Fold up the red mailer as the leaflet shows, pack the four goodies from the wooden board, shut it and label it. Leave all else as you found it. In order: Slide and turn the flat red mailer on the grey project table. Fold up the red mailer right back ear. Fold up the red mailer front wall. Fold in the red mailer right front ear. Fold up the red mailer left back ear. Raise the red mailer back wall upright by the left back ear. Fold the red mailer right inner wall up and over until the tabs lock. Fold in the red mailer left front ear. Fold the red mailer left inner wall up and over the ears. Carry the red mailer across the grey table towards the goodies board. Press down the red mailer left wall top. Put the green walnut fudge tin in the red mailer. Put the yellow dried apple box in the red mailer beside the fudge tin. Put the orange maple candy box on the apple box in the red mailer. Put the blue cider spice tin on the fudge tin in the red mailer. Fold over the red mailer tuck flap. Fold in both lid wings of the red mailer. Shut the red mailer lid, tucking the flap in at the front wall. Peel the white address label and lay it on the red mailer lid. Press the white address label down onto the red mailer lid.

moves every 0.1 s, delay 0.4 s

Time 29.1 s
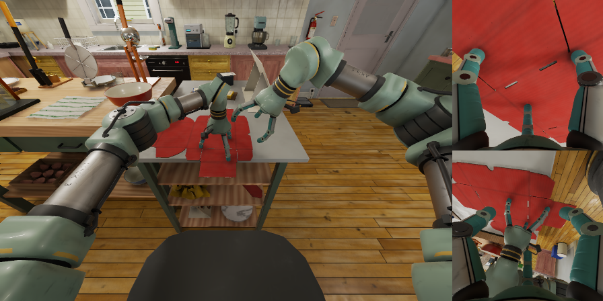C542 R521572361459587526452504412114t500435646i556533646m444533646e600540306 L493607373500600501400500506142t500583646i573461646m430460647e443551322 E500542

hold
Lt500495502i495503503
hold
L499499498500501500500t500495502i495503503m503502502
R501500502501498500500 L495501493500505500500t500495502i494503503
R503502505502497501500 L490502486500511500500m503501501
R506504508503494501500 L485505480500517500500
R508505510504492502500 L482507477500520500500i498505501
R510506513504491502500 L481508480500522500500t500499500i500506500
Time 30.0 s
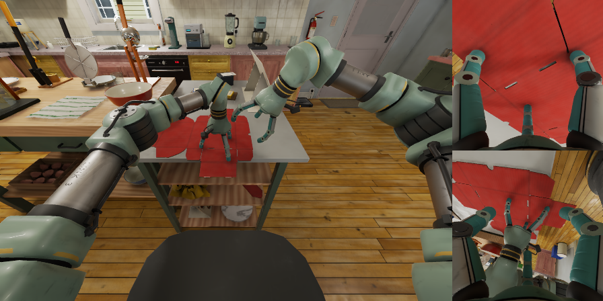C542 R521572361459587526453504412114t500435646i556533646m444533646e600540305 L493607372500600500400500508142t500581647i570459647m429460647e442550322 E500542

R511507515505490502500 L481508485500522500500i502506500m501499500
R511509516505490502500 L480509491500522500500t500501499i503506500m500499500
R511509516505490502500 L480508496499522499500t500503499i503505500m500499500
R511508516505490502500 L480508500499523499500t500504499i503504500
R511508516505490502500 L482507501499523498500t500504499i502503500
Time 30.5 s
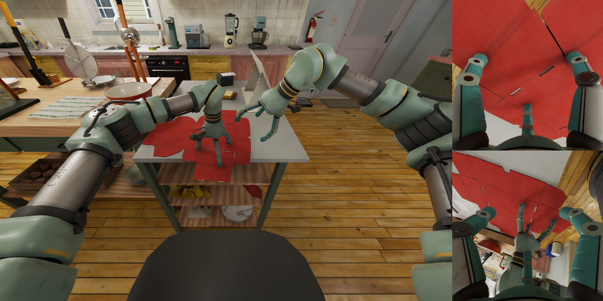C542 R525575366454585526463508407114t500435646i556533646m444533646e602544305 L487607365499600501407499536141t500577648i567459648m431460647e431550321 E500542

R512508516505490502500 L483507501499523499500t500503499
R512508516505490502500 L485506501498523499500t500502499i501501500m505501502
R511507516505490502500 L486506501498524499500m506501503
R511507516505490503500 L487505500498524499500t500501500i500501500m507502503
R511508515505489503500 L488505499499524499500m508502503
